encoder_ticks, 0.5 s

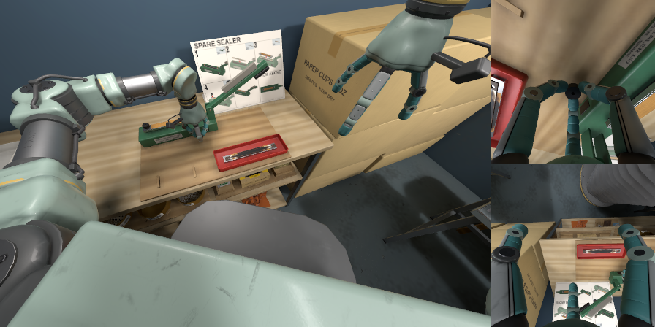R joints 114 36 -80 106 -115 136 114, 423 -160 329, 0 0 -100, 0 100 0, 142, tips 0 -82 147, 71 41 147, -71 41 147. L joints 85 49 -92 95 -126 102 106, 519 297 55, 0 0 -100, -3 100 0, 20, tips 0 18 146, 15 -9 147, -16 -8 147. Torso joints 361. Base. Camera 96 15 543, 55 12 -83, 21 -98 0
3340,2458,1139,3251,736,3595,3348,142,0,-82,147,71,41,147,-71,41,147,3014,2610,1006,3128,618,3209,3251,20,0,18,146,15,-9,147,-16,-8,147,361,0,0,2048

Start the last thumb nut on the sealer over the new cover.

3340,2457,1139,3251,735,3595,3347,142,0,-82,147,71,41,147,-71,41,147,3071,2601,1065,3084,593,3346,3759,5,0,6,140,-2,1,137,1,1,137,361,0,0,2048
